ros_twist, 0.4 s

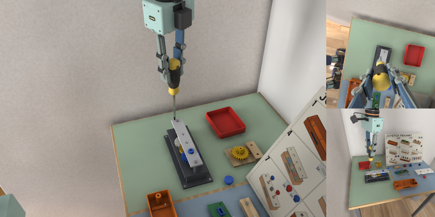R 499 320 271, 0 5 -100, 88 48 2, 31. Base. Camera 362 -263 652, 14 76 -64, 97 -24 -7

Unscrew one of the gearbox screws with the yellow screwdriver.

twist: {linear: {x: 0.038, y: 0.030, z: 0.019}, angular: {x: -0.09, y: 0.07, z: -1.64}}
gripper: {position: 0.026}
cmd_vel: {linear: {x: 0.000, y: 0.000}, angular: {z: 0.000}}
